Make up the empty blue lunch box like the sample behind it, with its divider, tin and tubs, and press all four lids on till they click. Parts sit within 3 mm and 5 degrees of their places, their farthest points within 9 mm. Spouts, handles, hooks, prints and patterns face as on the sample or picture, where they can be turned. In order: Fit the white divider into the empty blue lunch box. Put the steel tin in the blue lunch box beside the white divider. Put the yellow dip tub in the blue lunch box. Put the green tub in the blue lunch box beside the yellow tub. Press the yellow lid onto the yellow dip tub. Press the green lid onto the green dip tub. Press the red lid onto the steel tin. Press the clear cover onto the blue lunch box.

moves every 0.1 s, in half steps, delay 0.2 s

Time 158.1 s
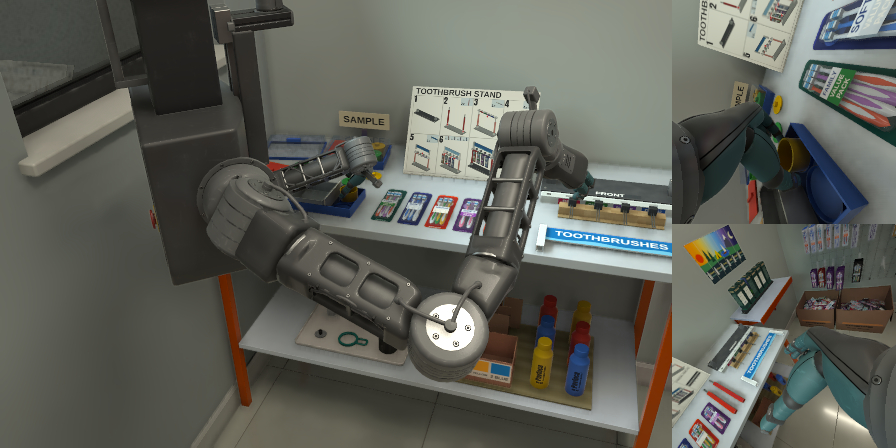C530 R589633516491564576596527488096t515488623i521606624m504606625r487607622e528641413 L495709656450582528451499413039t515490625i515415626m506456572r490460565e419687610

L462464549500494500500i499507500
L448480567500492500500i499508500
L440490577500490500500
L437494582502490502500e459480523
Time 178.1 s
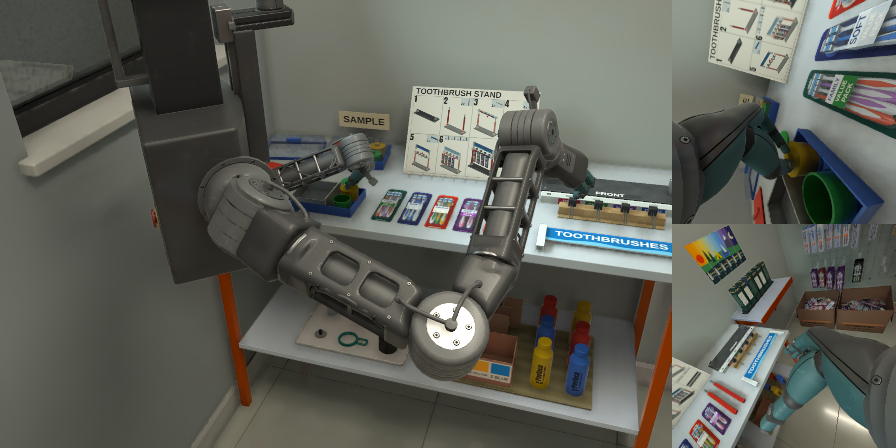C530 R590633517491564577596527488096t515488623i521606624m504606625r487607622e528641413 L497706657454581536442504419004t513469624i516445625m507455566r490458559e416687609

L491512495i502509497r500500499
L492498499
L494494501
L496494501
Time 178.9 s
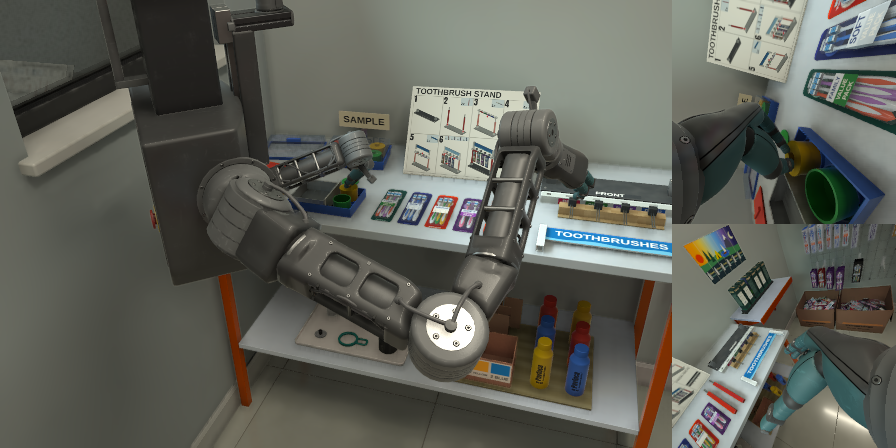C530 R589633516491564577596527488096t515488623i521606624m504606625r487607622e528641413 L496705657454582534442501419003t514468624i517444625m507455564r490457557e416686611

Lm500500502
hold
L500504502
L502508502
hold
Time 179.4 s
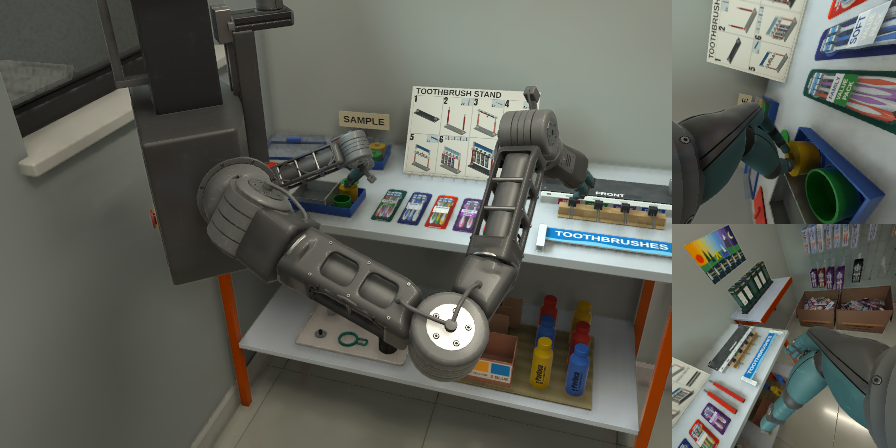C530 R589633516491564577596527488096t515488623i521606624m504606625r487607622e528641413 L496705657454582534441501419003t514468624i516443626m507455566r490458558e416686611

Li501506498r500500501
Lt501493499i501507498
Lt501492498i501508497m500500499r500499499
Lt501492498i501507498
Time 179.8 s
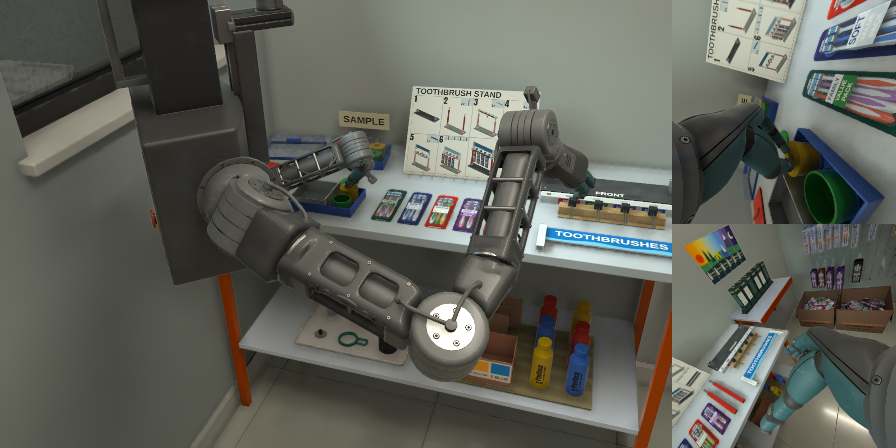C530 R589633516491564577596527488096t515488623i521606624m504606625r487607622e528641413 L496705657454582534441501419003t514468624i516444625m507455566r490458559e416686611

Lt500497499i500502499r500500499
Lt500501500i500498500m500500501r500501501
Lt500503500i500496500
Lt500505500i499494500
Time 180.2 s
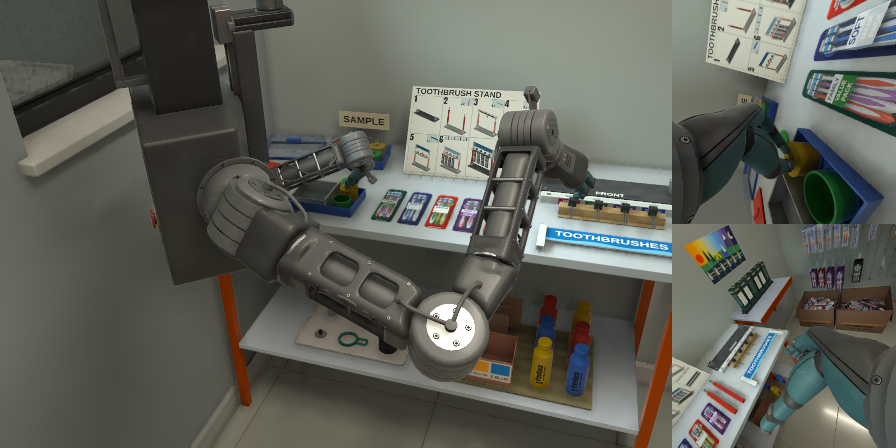C530 R589633516491564577596527488096t515488623i521606624m504606625r487607622e528641413 L496705657454582534441501419004t514469624i516444625m507455566r490458558e416686611

Lt501505500i499491500m500501503r500501503
Li499490501m499501505r500501505
Lt501501500i499491501m499501505r500501505
L500500500t501501500r500500504
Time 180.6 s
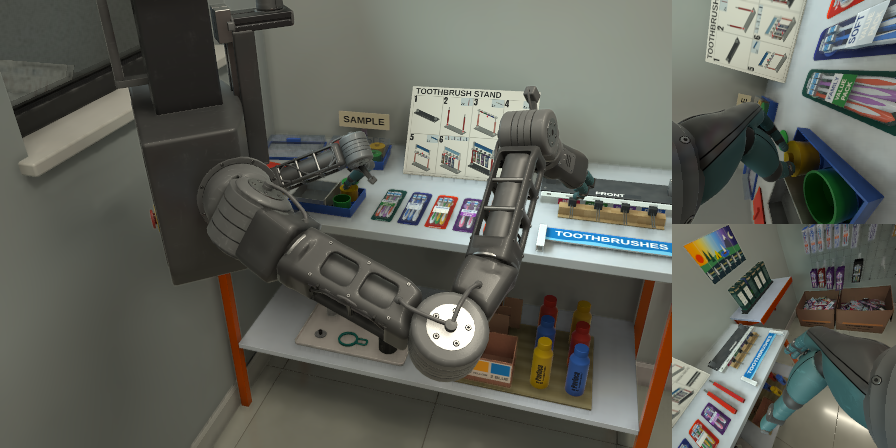C530 R589633516491564577596527488096t515488623i521606624m504606625r487607622e528641413 L496706657454582534441501419011t514473624i515438625m507456568r490459561e416686611

L500484500m500500502
L498468502500498500500t501497500i500501500m500500502
L502460522500488498500t501492499i501508499m500499500r500500499
L503466542500478500500t501488497i501512497m500500497r500500497
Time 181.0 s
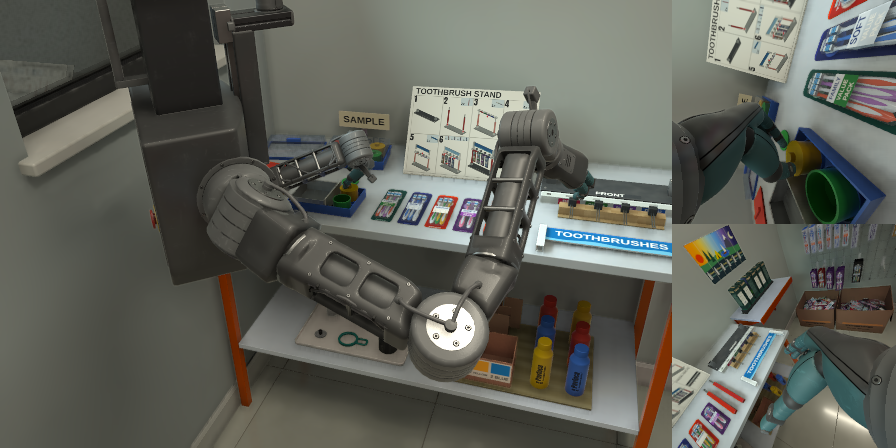C530 R589633516491564576596527488096t515488623i521606624m504606625r487607622e528641413 L496703657453582534442501419015t515474624i515431626m506457573r490460566e417686611

L504480558500468500500t500499500i500502500m500500501r500500501
L501496567500462500500t499505501i499496501m500500502
L501506569500460500500
L501508569500462500500t500503501
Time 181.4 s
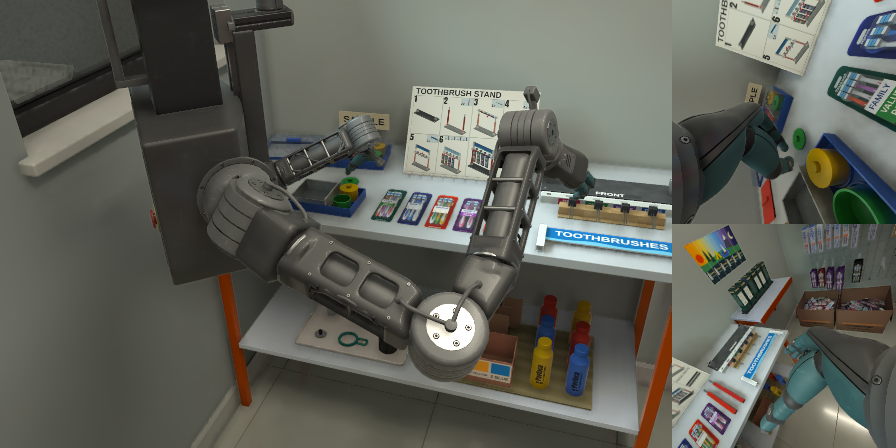C530 R589633516491564577596527488096t515488623i521606624m504606625r487607622e528641413 L496698666449582526457501410004t515467623i516438625m506457573r490460565e424684613

L501512567500464500500
L501518565500466500500
L502526548502474500500
L501530528502484500500
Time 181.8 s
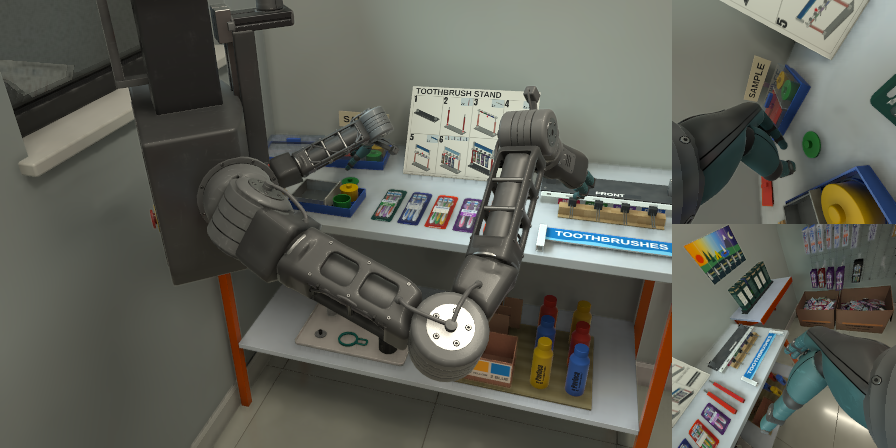C530 R589633516492564577596527488096t515488623i521606624m504606625r487607622e528641413 L496700679443582510483500401011t515472624i515435625m506456574r490460566e436680616

L500524510
hold
hold
hold
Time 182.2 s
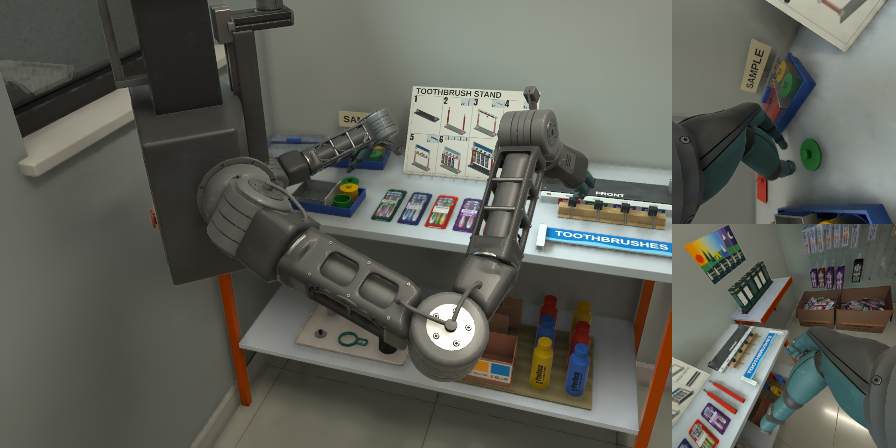C530 R589633516491564576596527488096t515488623i521606624m504606625r487607622e528641413 L496705685443582505493501400011t515472625i515435625m506456574r490460566e442678617

L500512500t500502500i500499500
L500524500
L500532500i500499500
L500532500
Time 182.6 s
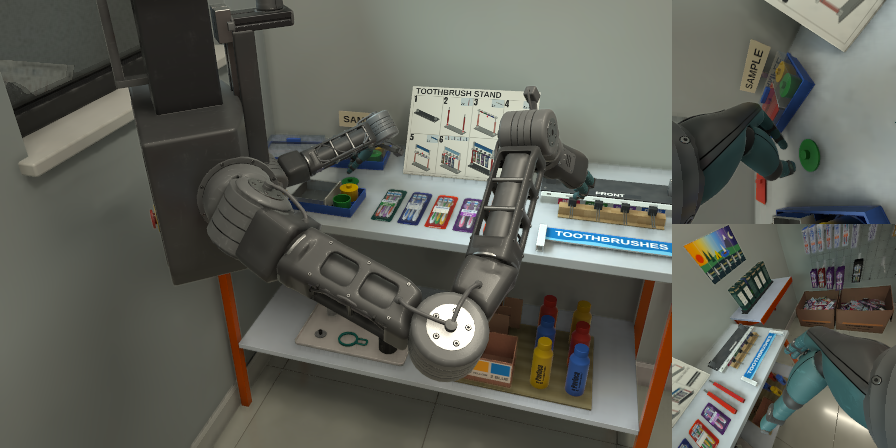C530 R589633516491564577596527488096t515488623i521606624m504606625r487607622e528641413 L496707685443582505493501400012t515472625i515434625m506456574r490460566e441678617

L500530500
L500524500
L500514500
hold
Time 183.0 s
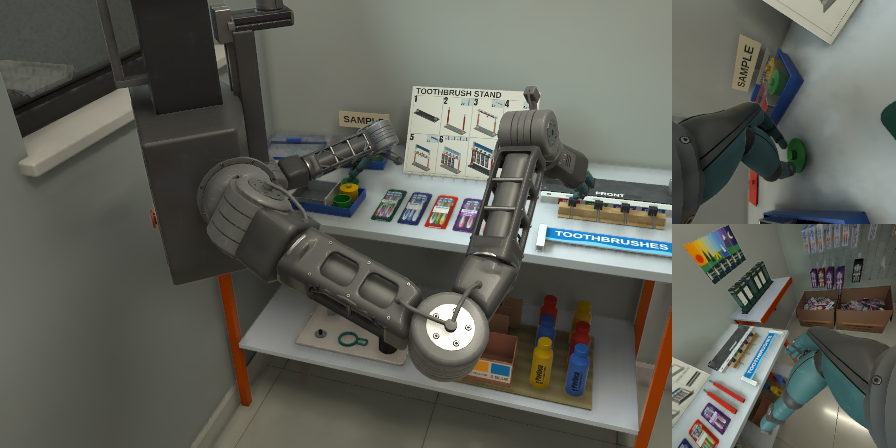C530 R589633516491564577596527488096t515488623i521606624m504606625r487607622e528641413 L496713685443582505493501400013t515473624i515434625m506456574r490460566e441679615

hold
L500502500
Lt501500500
hold
Lt501494500i500505500
hold
Lt501494500i501506500
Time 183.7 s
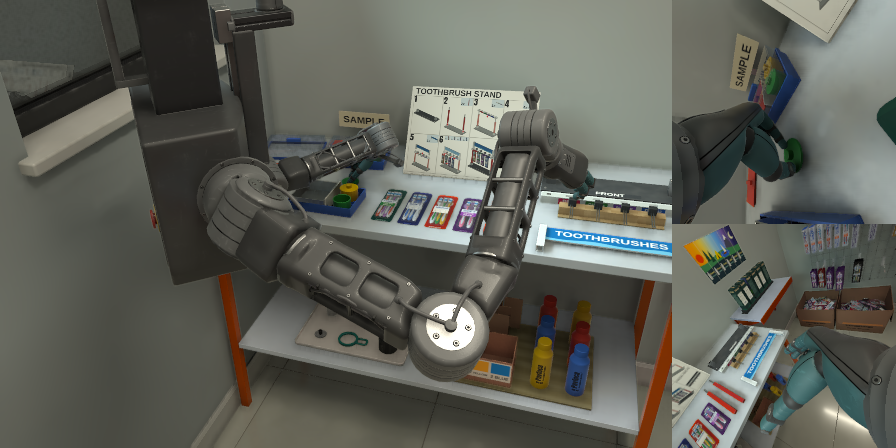C530 R589633516491564577596527488096t515488623i521606624m504606625r487607622e528641413 L496714685443582505493501400013t514474624i515434625m506456574r490460566e442679615

Lt501494500i501506500
Lt501495500i501506500
Lt501499500i501507500
Lt501496498i501505498
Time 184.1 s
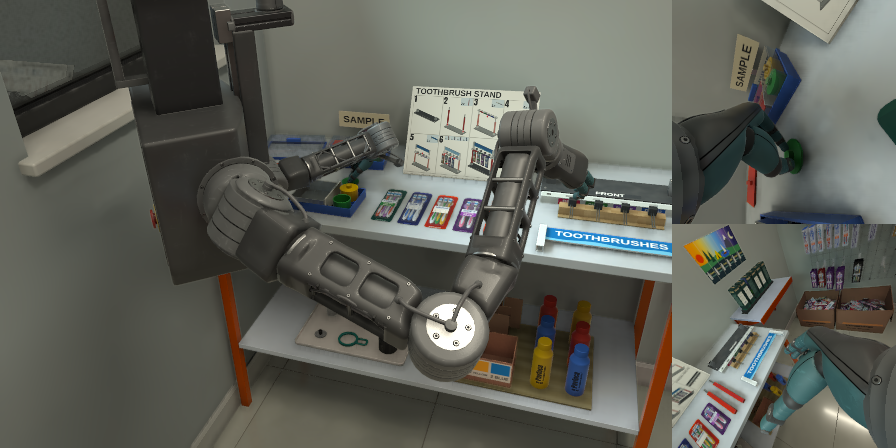C530 R589633516491564577596527488096t515488623i521606624m504606625r487607622e528641413 L496714685443582505493501400004t515467625i515439626m506456574r490460566e442679615

Lt501491497i501509496m500500498r500500498
Lt501486495i502511495m500500497r500500497
Lt501486496m500500497r500500497
Lm500500497r500500497
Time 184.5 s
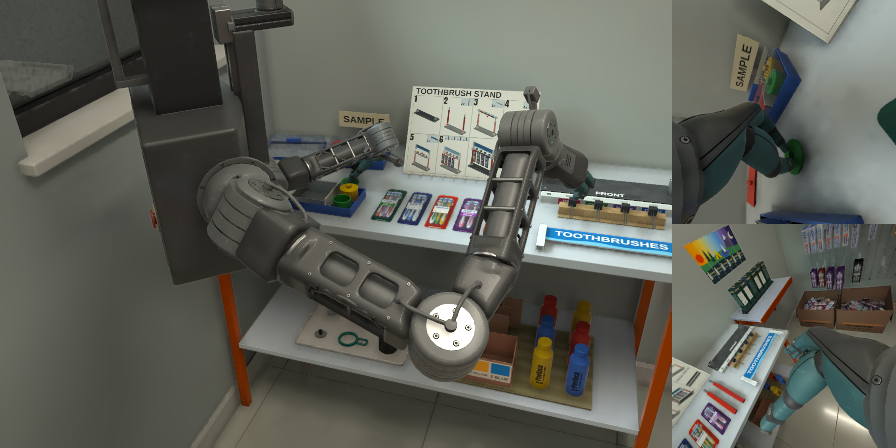C530 R589633516491564577596527488096t515488623i521606624m504606625r487607622e528641413 L496714685443582505493501400003t515467624i516442625m506456572r490459564e442679615

Lm500500497r500500497
Lt502488496m500500497r500500497
hold
Lm500500497r500499497
hold
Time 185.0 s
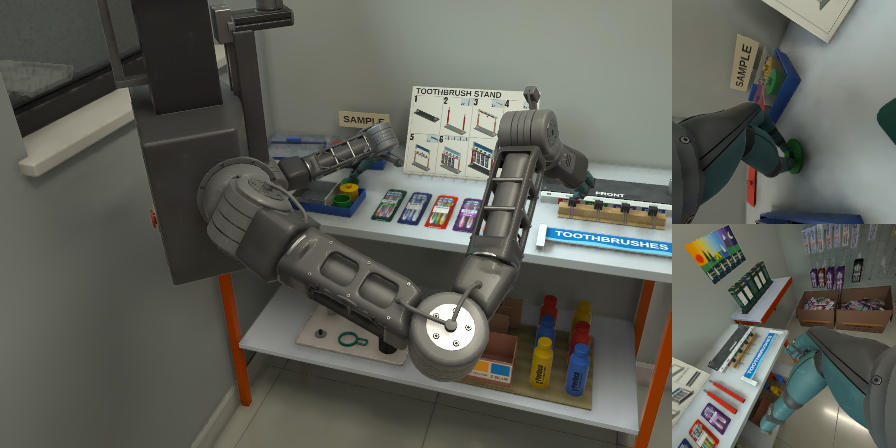C530 R589633516491564577596527488096t515488623i521606624m504606625r487607622e528641413 L496714685443582505493501400002t515466624i516441625m506456567r490459559e442679615

hold
L500500498m500500497r500499498
L500486498
L500468498t501490497i501510497
L499446492500502500500t501493498i501506498r500499499e488494514
L497436480500508500500t501494499i501505499m500500501r500500501
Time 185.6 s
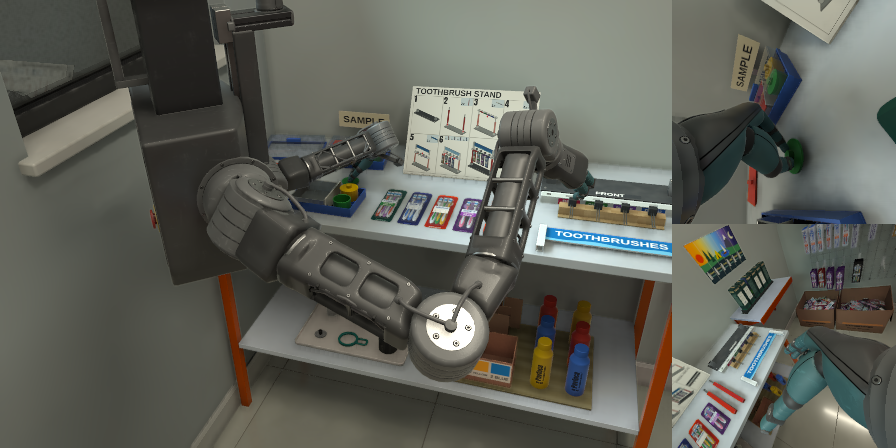C530 R589633516491564576596527488096t515488623i521606624m504606625r487607622e528641413 L496712684443582505493501400002t515466624i516441625m507456564r490458556e441679615

L490438455500516500500m500500502r500500502
L488448431498524500500r500501503
L485462411498530500500i501507498m500500502
L483472399498536500500t500493498i501509497m500500501
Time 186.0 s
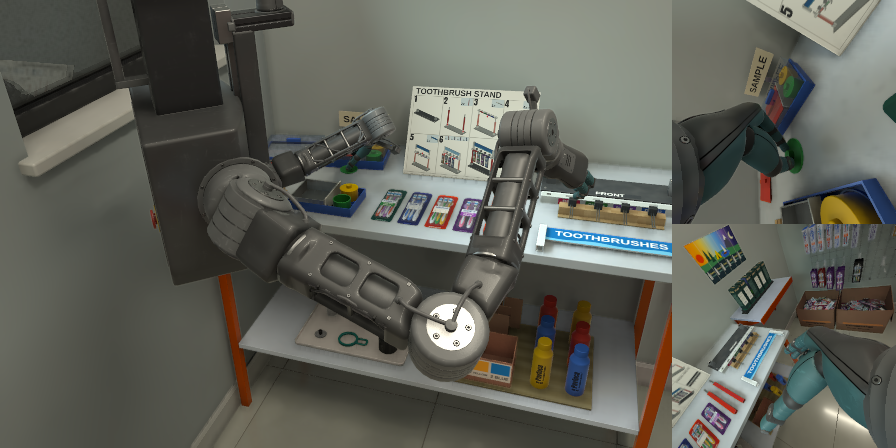C530 R589633516491564577596527488096t515488623i521606624m504606625r487607622e528641413 L495700678444582510485501401003t515466624i516440626m507456565r490458558e437680617

L482478393500538502500t500492498i501510497m500500499r500500499
L482482392500538502500t501490497i502510497r500499498
L483492399498536500500t501489496i502511496m500499498r500499498
L485504409498532500500t502488496i502512496r500499498
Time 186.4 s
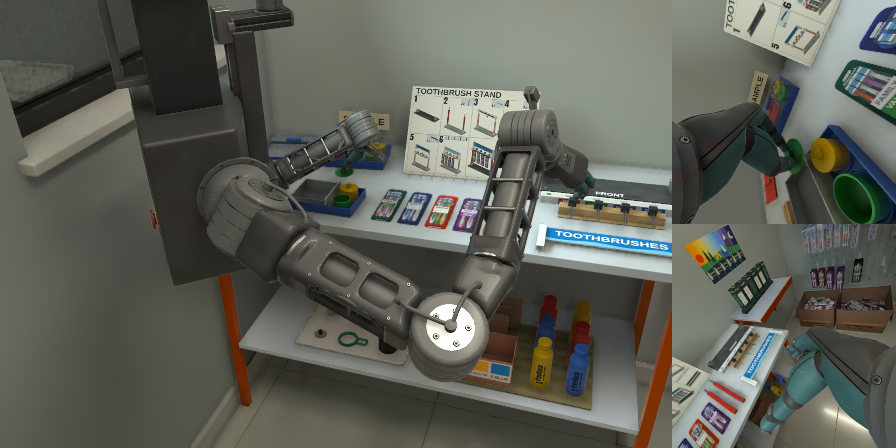C530 R589633516491564576596527488096t515488623i521606624m504606625r487607622e528641413 L492693656449582526457501410002t515466625i516441626m507456565r490458558e422685612

L490522439498522500500m500500498
L497534468500512500500t501490497i501510497
L501528492t501491497i501509497m500500499
Lt501494499i501505499
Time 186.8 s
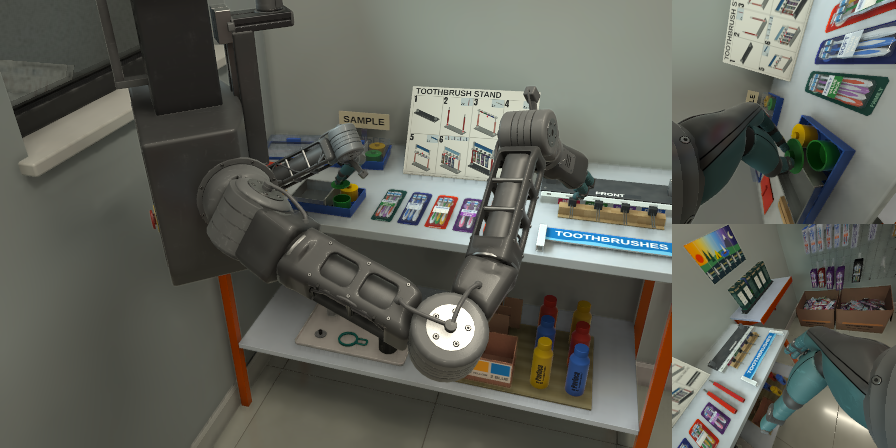C530 R589633516491564576596527488096t515488623i521606624m504606625r487607622e528641413 L490697643454582534442501419002t515466624i516441626m507455563r490457556e413688608

Lm500500502r500501502
L500500500i501506498m500501503
L500502500r500501502
L500516502e494498503
